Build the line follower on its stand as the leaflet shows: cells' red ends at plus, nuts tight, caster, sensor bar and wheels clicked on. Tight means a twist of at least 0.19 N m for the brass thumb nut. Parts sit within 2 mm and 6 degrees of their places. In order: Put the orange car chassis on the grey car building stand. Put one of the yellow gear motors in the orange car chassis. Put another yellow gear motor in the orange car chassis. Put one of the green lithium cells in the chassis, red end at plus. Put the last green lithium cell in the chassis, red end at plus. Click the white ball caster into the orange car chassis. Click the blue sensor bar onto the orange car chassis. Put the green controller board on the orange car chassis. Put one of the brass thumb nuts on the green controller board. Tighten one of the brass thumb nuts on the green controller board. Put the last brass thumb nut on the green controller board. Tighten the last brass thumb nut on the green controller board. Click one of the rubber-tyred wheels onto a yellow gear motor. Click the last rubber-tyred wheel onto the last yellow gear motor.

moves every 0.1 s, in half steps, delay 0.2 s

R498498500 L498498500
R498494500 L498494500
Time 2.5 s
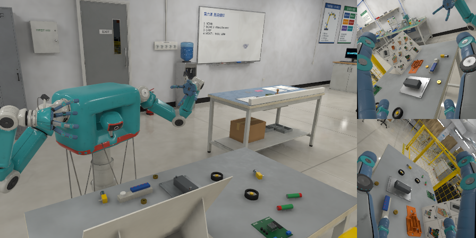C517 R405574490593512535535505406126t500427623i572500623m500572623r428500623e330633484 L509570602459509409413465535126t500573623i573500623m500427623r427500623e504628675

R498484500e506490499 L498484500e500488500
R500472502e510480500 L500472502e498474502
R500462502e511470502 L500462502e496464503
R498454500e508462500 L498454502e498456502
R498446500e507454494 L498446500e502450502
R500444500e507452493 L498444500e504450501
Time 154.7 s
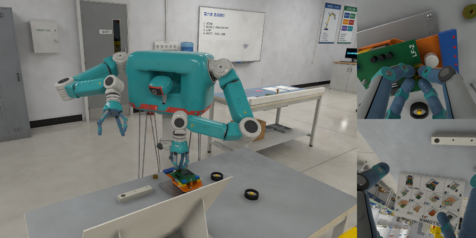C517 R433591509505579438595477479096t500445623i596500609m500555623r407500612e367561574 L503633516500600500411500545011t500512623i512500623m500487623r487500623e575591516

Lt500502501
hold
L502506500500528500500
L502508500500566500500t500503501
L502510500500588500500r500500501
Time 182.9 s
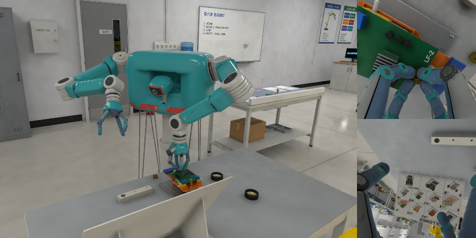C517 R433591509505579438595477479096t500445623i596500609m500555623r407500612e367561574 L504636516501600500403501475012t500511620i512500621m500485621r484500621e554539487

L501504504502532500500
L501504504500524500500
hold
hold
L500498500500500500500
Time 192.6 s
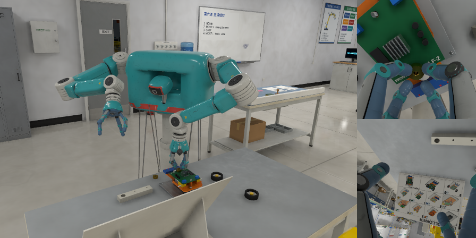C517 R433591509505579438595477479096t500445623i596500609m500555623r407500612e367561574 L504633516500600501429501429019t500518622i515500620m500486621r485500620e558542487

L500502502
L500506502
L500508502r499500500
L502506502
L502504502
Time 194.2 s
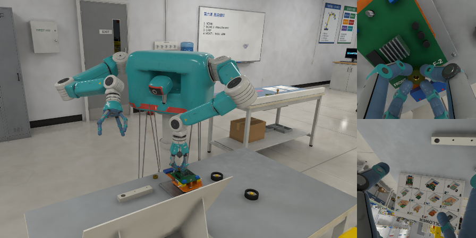C517 R433591509505579438595477479096t500445623i596500609m500555623r407500612e367561574 L504636516501600500429501429017t500515621i516500622m500484622r484500622e558544488

L500502502502532500500t500486491i474500482r525500483
L500502500502540500500i473500481m500526482r526500482
L500502500500540500500t500485490i472500480m500526481r526500481
L500502502500532500500
L500502502500522500500
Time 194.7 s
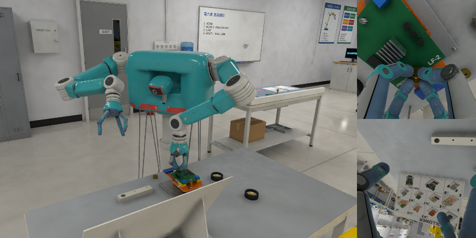C517 R433591509505579438595477479096t500445623i596500609m500555623r407500612e367561574 L504635516501600501416501446012t500511620i514500621m500486621r486500621e556541487

L500502500500518500500
L500502500500518500500
L500504500500518502500
L500504500500516502500
L500504500500516500500
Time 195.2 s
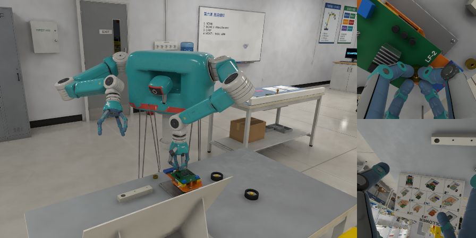C517 R433591509505579438595477479096t500445623i596500609m500555623r407500612e367561574 L504635517501600501407501462013t500512620i514500621m500486621r487500621e555540487

L498504500500518500500
L498504500500518500500
L500504500500518500500
L498504500500518500500
L498504500500520500500
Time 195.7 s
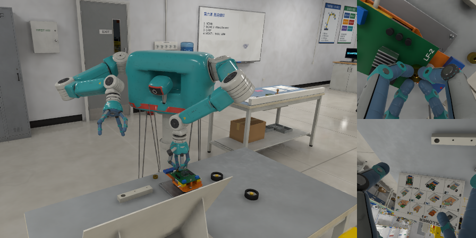C517 R433591509505579438595477479096t500445623i596500609m500555623r407500612e367561574 L504635517501600501404501471013t500512620i514500621m500486621r486500621e554538487

L498504500500520502500
L498504500500518502500
L498504500500518502500
L498504500500518500500
L498504500500518500500
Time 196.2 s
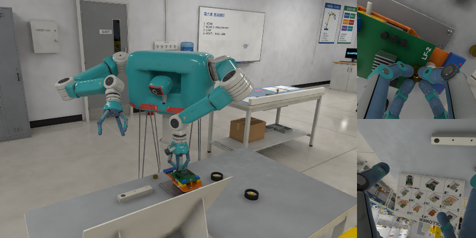C517 R433591509505579438595477479096t500445623i596500609m500555623r407500612e367561574 L504635517501600501401501484012t500512620i514500621m500487621r486500621e553537487

L498504500500516500500
hold
hold
L498504500500506502500
hold
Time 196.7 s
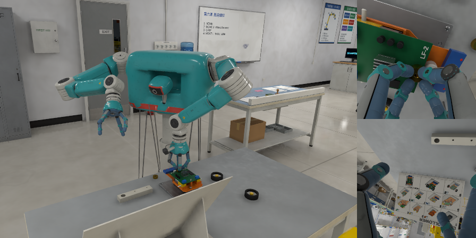C517 R433591509505579438595477479096t500445623i596500609m500555623r407500612e367561574 L504635516502600501400502493012t500512620i514500621m500487621r486500621e552536487

hold
hold
hold
hold
hold
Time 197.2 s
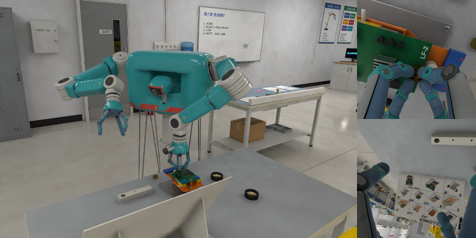C517 R433591509505579438595477479096t500445623i596500609m500555623r407500612e367561574 L504635516501600501400501494012t500512620i514500621m500487621r486500621e552536487

hold
hold
hold
hold
hold
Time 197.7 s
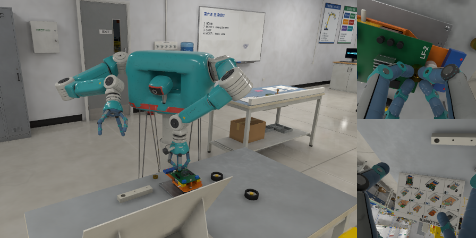C517 R433591509505579438595477479096t500445623i596500609m500555623r407500612e367561574 L504635516501600501400501494012t500512620i514500621m500487621r486500621e552536487

hold
hold
hold
hold
hold
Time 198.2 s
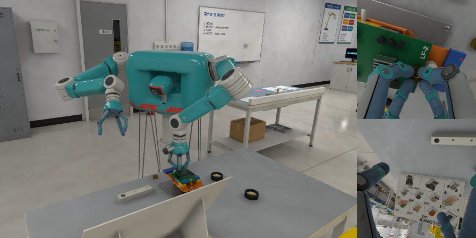C517 R433591509505579438595477479096t500445623i596500609m500555623r407500612e367561574 L504635516501600501400501494012t500512620i514500621m500487621r486500621e552536487

hold
hold
hold
hold
hold
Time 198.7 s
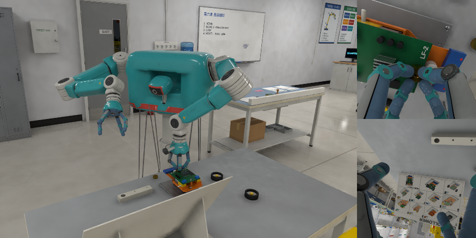C517 R433591509505579438595477479096t500445623i596500609m500555623r407500612e367561574 L504635516501600501400501494012t500512620i514500621m500487621r486500621e552536487

hold
hold
hold
hold
hold
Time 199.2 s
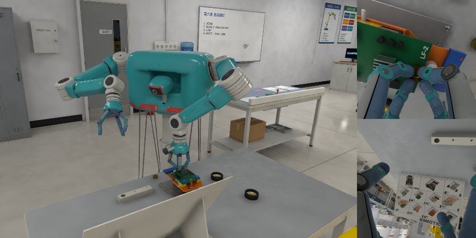C517 R433591509505579438595477479096t500445623i596500609m500555623r407500612e367561574 L504635516501600501400501494012t500512620i514500621m500487621r486500621e552536487

hold
hold
hold
hold
hold
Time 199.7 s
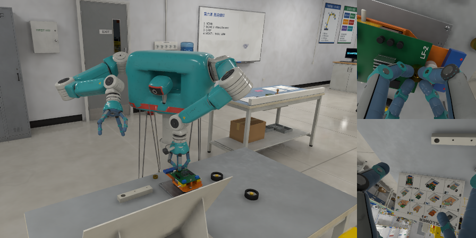C517 R433591509505579438595477479096t500445623i596500609m500555623r407500612e367561574 L504635516501600501400501494012t500512620i514500621m500487621r486500621e552536487

hold
hold
hold
hold
hold
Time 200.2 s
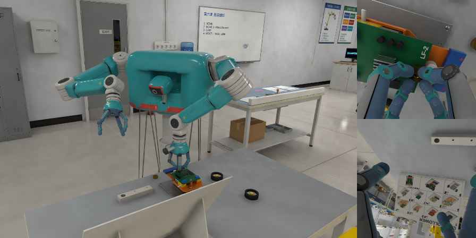C517 R433591509505579438595477479096t500445623i596500609m500555623r407500612e367561574 L504635516501600501400501494012t500512620i514500621m500487621r486500621e552536487

hold
hold
hold
hold
hold
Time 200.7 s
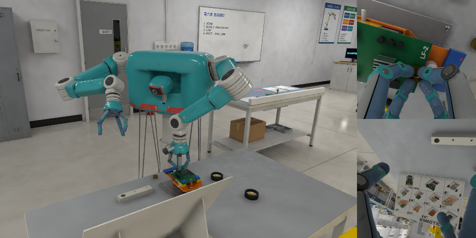C517 R433591509505579438595477479096t500445623i596500609m500555623r407500612e367561574 L504635516501600501400501494012t500512620i514500621m500487621r486500621e552536487

hold
hold
L500498500500500500500
hold
hold
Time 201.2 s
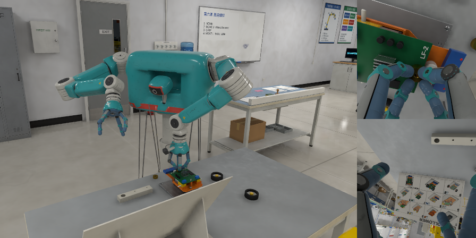C517 R433591509505579438595477479096t500445623i596500609m500555623r407500612e367561574 L504635516501600501400501494012t500512620i514500621m500487621r486500621e552536487

hold
L500498502500500500500
hold
hold
hold
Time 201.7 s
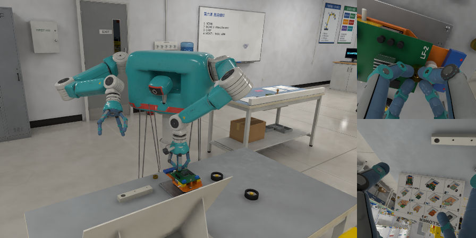C517 R433591509505579438595477479096t500445623i596500609m500555623r407500612e367561574 L504635516501600501400502492012t500512620i514500621m500487621r486500621e552536487

Li473500481r527500481
L500500502500504500500t500489493i479500486m500520486r521500486
L498504502500506502500t500501499i494500496m500505496r506500496
L498504502500506502500t500511502i509500501m500490501r492500501
Lt500514503i512500502m500487502r488500502
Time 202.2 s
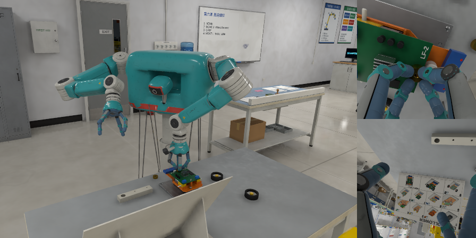C517 R433591509505579438595477479096t500445623i596500609m500555623r407500612e367561574 L504635516501600501400501493012t500512620i514500621m500487621r486500621e552536487

Lt500514503i514500503m500485503r486500503
Lt500506502m500492502r491500502
Li503500501m500497501r497500501
hold
Lr501500500
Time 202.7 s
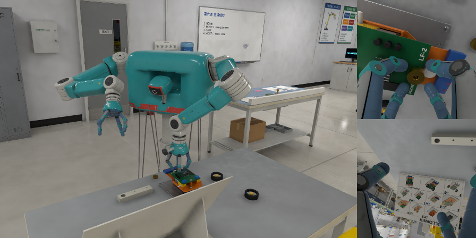C517 R433591508505579438595477479096t500445623i596500609m500555623r407500612e367561574 L504636517501600501400501496039t500527623i527500623m500474623r473500623e552537487

L500496500i499500500
L500490500
L500482502
L501470504500492500500
L497464505498480500500
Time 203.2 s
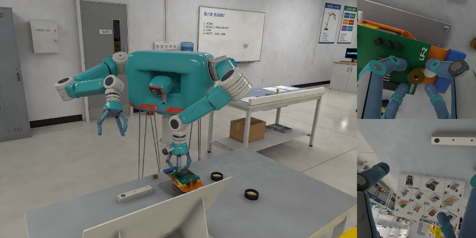C517 R433591509505579438595477479096t500445623i596500609m500555623r407500612e367561574 L504635517501600501400501496039t500526624i526500623m500474623r474500623e552536487

L491468508496462503500
L486478511497444505500
L481490516498426509500
L475502519498412511500
L473508520499406515500
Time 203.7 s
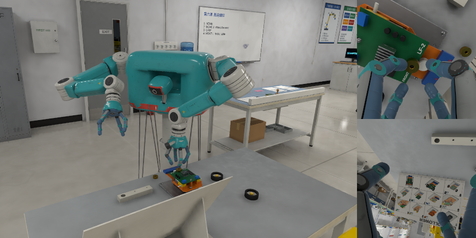C517 R433591509505579438595477479096t500445623i596500609m500555623r407500612e367561574 L501629518498600499407498463039t500526624i526500623m500474623r474500623e554536487

L473510520499406516500r499500500
L474508522501406516500
L474508522505404515500
L473508520507404515500
L473510518509406513500
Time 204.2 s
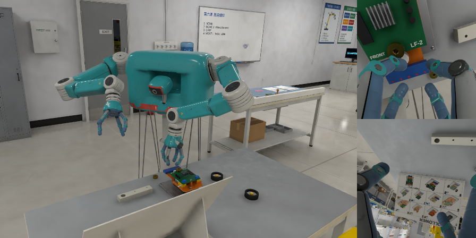C517 R433591509505579438595477479096t500445623i596500609m500555623r407500612e367561574 L493632524488599493478490403039t500526624i526500623m500474623r473500623e556553490

L473508518511406506500
L471508518515406501500
L471508520516406499500
L471508520516406499500
L471508520513404495500
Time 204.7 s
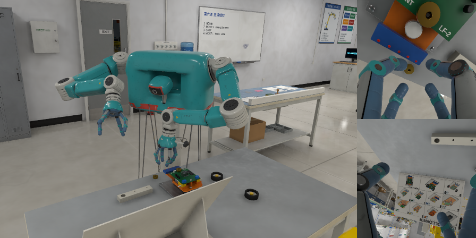C517 R433591509505579438595477479096t500445623i596500609m500555623r407500612e367561574 L486634528489599493554500416039t500526624i526500623m500474623r473500623e553570497

L473508520511406494500
L475508517509412494500
L477506515507422494500
L482504512503440495500
L489502508501460496500
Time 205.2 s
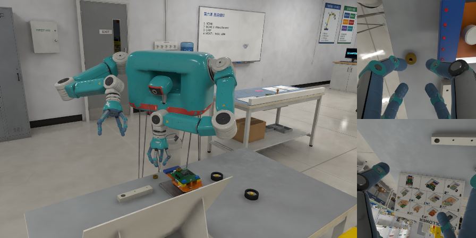C517 R433591509505579438595477479096t500445623i596500609m500555623r407500612e367561574 L479637532498600499599502486039t500526624i526500623m500474623r473500623e546584506

L495500505502480498500
hold
hold
hold
hold
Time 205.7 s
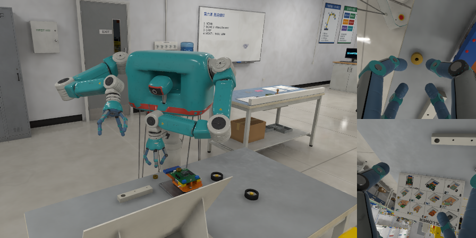C517 R433591509505579438595477479096t500445623i596500609m500555623r407500612e367561574 L477638534501600500599499512039t500526624i526500623m500474623r473500623e544587509

L500508500
L500520500
L500538498
L499552496
L500554498
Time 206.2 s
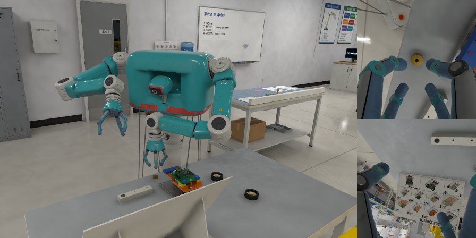C517 R433591509505579438595477479096t500445623i596500609m500555623r407500612e367561574 L476642533501600500599499511039t500526624i526500623m500474623r473500623e545588510

L500546500
L500532502
L500516500
L500506502
L500500502
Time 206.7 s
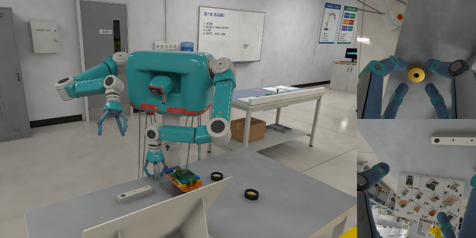C517 R433591509505579438595477479096t500445623i596500609m500555623r407500612e367561574 L476654533501600500599499511039t500526624i526500623m500474623r473500623e545591513

hold
hold
hold
hold
hold
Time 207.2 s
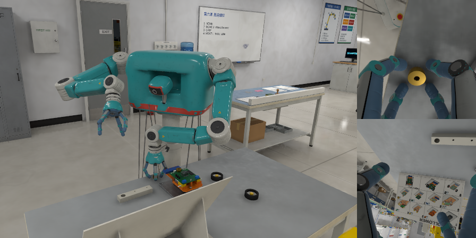C517 R433591509505579438595477479096t500445623i596500609m500555623r407500612e367561574 L476655533501600500599499511039t500526624i526500623m500474623r473500623e545591513

L500502502
L500506502
L500498502i501500500
Lm500499500
hold
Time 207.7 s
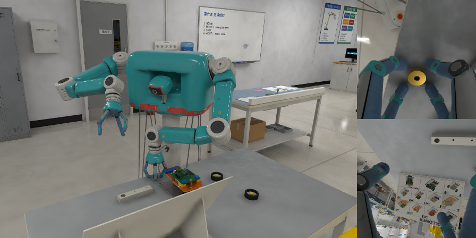C517 R433591509505579438595477479096t500445623i596500609m500555623r407500612e367561574 L476655533500600500599500511039t500526623i526500623m500474623r473500623e545591513

hold
hold
hold
L502496502
L502494502t500495499i496500500m500503500r504500500
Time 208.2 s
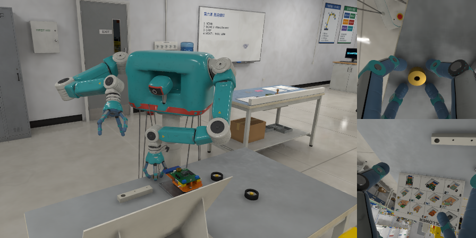C517 R433591509505579438595477479096t500445623i596500609m500555623r407500612e367561574 L476655533501600500599499511039t500526623i526500623m500474623r473500623e545591513

Lt500487499i488500500m500511500r512500500
Lt500487500r512500500
Lt500490500i488500500m500512500r512500500
Lt500497500i494500500m500502500r506500500
Lt500497498i496500498m500504498r504500498
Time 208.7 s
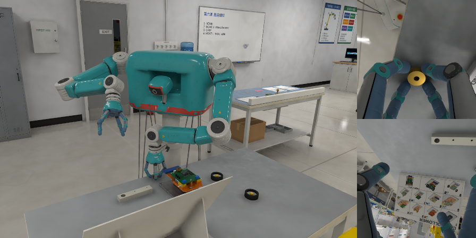C517 R433591509505579438595477479096t500445623i596500609m500555623r407500612e367561574 L476655533501600500599499511021t500515624i517500624m500481624r482500624e545591513

Lt500493496i491500494m500509495r510500494
Lt500490495i486500492m500515493r514500492
Lt500491495m500515493r514500492
hold
hold
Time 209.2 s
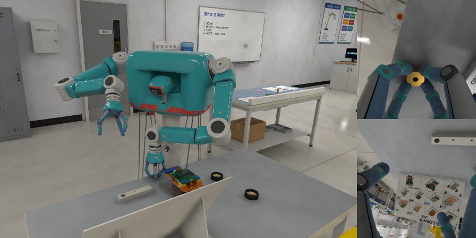C517 R433591509505579438595477479096t500445623i596500609m500555623r407500612e367561574 L476655533501600500599499511019t500514623i516500623m500482623r484500623e545591513

Lm500514493r513500494
hold
hold
hold
hold
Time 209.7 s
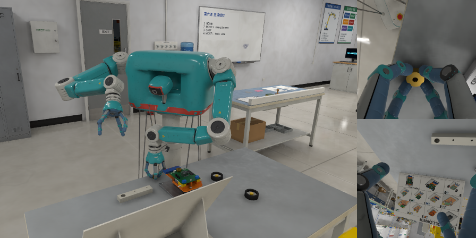C517 R433591509505579438595477479096t500445623i596500609m500555623r407500612e367561574 L476655533501600500599499511019t500514623i516500623m500482623r483500623e545591513

hold
hold
hold
hold
hold
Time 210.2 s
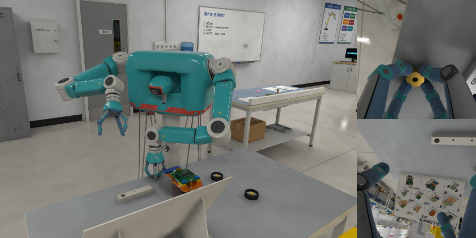C517 R433591509505579438595477479096t500445623i596500609m500555623r407500612e367561574 L476655533501600500599499511019t500514623i516500623m500482623r483500623e545591513

hold
hold
L500486500
L500474500498498500500
L504454497498492502500
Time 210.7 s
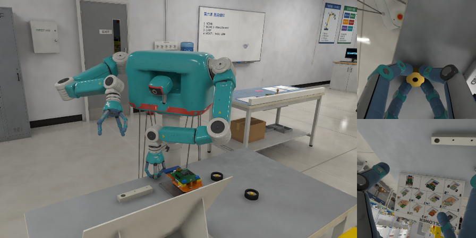C517 R433591509505579438595477479096t500445623i596500609m500555623r407500612e367561574 L476655533501600500599499511019t500514623i516500623m500482623r483500623e545591513

L509434494497484505500
L521412485494466511500
L532398475491446518500
L542390467493428524500
L547390462493416528500
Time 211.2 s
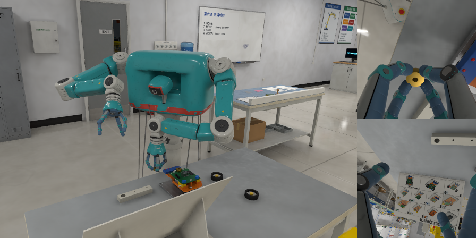C517 R433591509505579438595477479096t500445623i596500609m500555623r407500612e367561574 L479638530494600496595506530019t500514623i516500623m500482623r483500623e553589510

L553406459497410527500t500492496i487499493m500515493r513499494e569488496
L552428457503406526500i487499493r513499494e567474486
L552454455508404521500i487499494r513499494e562480495
L553478452513402516500i487499494r513499494e561490508
L556498454517402513500i487499494r513499494e557496517
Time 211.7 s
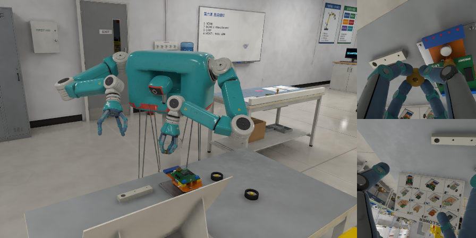C517 R433591509505579438595477479096t500445623i596500609m500555623r407500612e367561574 L492614519479596483540524588019t500514623i516500623m500482623r483500623e571585509

L554512454520404508500i487498494r513498494e551502520
L552526455523406501500i487498494r513498494e540498516
L550536455526408497500i487498494r513498494e532492508
L546544456525412493500i487498494r513498494e524494505
L543550461524420489500i487498494r513498494e511506512
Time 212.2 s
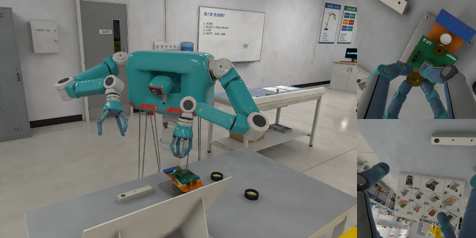C517 R433591509505579438595477479096t500445623i596500609m500555623r407500612e367561574 L506618506488598486454507588019t500514623i516500623m500482623r483500623e584584513

L533548471518438488500i487498493r513498494e501514516
R500498502 L523542481511456492500i487498493r513498494
L513530491505476495500i487498493r513498494
L505518497i487498494r513498494
Li487498494m500515492r513498494
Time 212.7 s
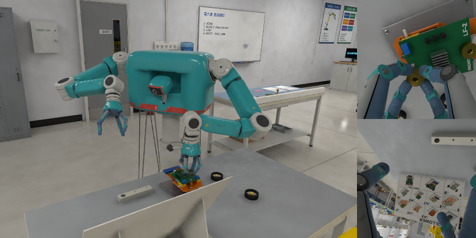C517 R433591509505579438595477479096t500445623i596500609m500555623r407500612e367561574 L515631498501600500412501548019t500514623i516500623m500482623r483500623e585587516

Li487498494r513498494
Lt500493497i487498494r513498494
L500496502500500500500i487498494r513498494
Li487498494r513498494
Li487498494r512498494
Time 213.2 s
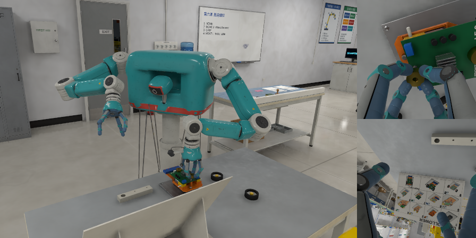C517 R433591509505579438595477479096t500445623i596500609m500555623r407500612e367561574 L516633497501600500412501547019t500514623i516500623m500482623r484500623e585587517

Lt500492496i487498494r512498494
Li487498494r512498494
Li487498494r512498494
Li487498494r512498494
Li487498494r512498494
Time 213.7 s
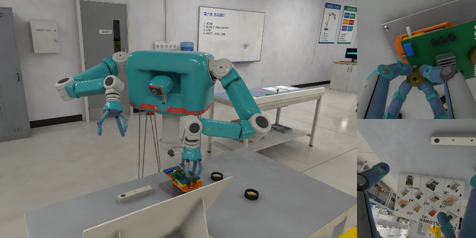C517 R433591509505579438595477479096t500445623i596500609m500555623r407500612e367561574 L516633498501600500412501547019t500514623i516500623m500482623r484500623e585587517

Li487498493r512498494
Li487498494r512498495
Li487498494r512498495
Li487498494r512498494
Li487498494r513498494
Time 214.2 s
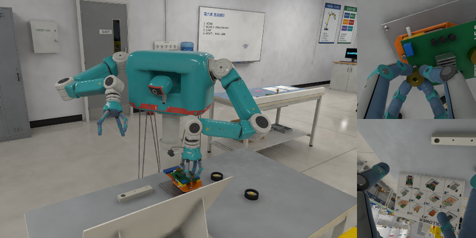C517 R433591509505579438595477479096t500445623i596500609m500555623r407500612e367561574 L516633498501600500412501547019t500514623i516500623m500482623r483500623e585587517

L498500500i487498494r513498494
L498504498500498502500i487498494r512498494
L498506498i487498494r512498494
L498504500i487498494r512498494
Li487498494r512498494
